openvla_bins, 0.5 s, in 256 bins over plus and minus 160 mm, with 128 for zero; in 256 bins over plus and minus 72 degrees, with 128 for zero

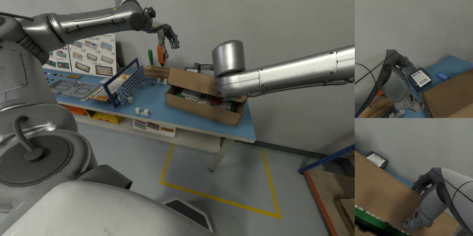R 189 -159 537, 13 44 89, 40 -84 36, 70, tips 11 4 135, 25 89 135, 7 91 135, -11 88 131. L -27 -342 593, 40 64 66, -47 76 -45, 75, tips 11 -5 134, 25 -96 136, 6 -97 136, -12 -97 131. Base. Camera 480, 0 -67 -74

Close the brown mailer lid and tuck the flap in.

124 153 140 149 135 121 126 128 130 128 128 126 128 128 126 128 128 125 128 169 123 141 145 98 124 184 128 128 128 128 128 128 128 128 128 128 128 128 128 128 128
